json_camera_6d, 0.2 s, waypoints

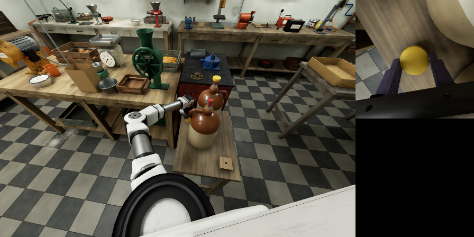R 82 2 931, 10 49 87, 92 28 -26, 45. Base. Camera 747, 0 -65 -76
{"arm": {"position": [0.082, 0.002, 0.931], "rotation": [0.371, -0.824, 0.427, 0.924, 0.281, -0.261], "gripper": 0.045}, "base": [0.000, 0.000, 0.000]}

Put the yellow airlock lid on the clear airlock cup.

{"arm": {"position": [0.068, -0.035, 0.900], "rotation": [0.379, -0.822, 0.425, 0.920, 0.287, -0.267], "gripper": 0.040}, "base": [0.000, 0.000, 0.000]}
